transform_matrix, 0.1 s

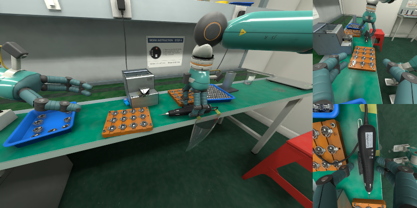R 451 -250 27, 9 -1 -100, -99 11 -9, 52, tips 0 -34 145, 12 35 147, -12 34 146. L 475 85 113, -4 -91 -42, -100 4 1, 84, tips 0 51 145, 12 -49 146, -12 -50 146. Base. Head -18 31. Camera 180 -28 241, 81 -27 -52, -31 -95 0
right matrix: -0.114 -0.990 0.085 0.451 -0.993 0.113 -0.012 -0.250 0.003 -0.086 -0.996 0.027; gripper: 0.052; thumb: 0.000 -0.034 0.145; index: 0.012 0.035 0.147; middle: -0.012 0.034 0.146
left matrix: -0.008 -0.999 -0.042 0.475 -0.415 0.042 -0.909 0.085 0.910 0.010 -0.415 0.113; gripper: 0.084; thumb: 0.000 0.051 0.145; index: 0.012 -0.049 0.146; middle: -0.012 -0.050 0.146
base: 0.000 0.000 0.000
head: -0.320 0.549

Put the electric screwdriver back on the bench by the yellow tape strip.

right matrix: -0.114 -0.989 0.089 0.449 -0.993 0.113 -0.014 -0.250 0.004 -0.090 -0.996 0.047; gripper: 0.050; index: 0.012 0.033 0.147; middle: -0.012 0.033 0.146
left index: 0.012 -0.049 0.147
head: -0.317 0.549
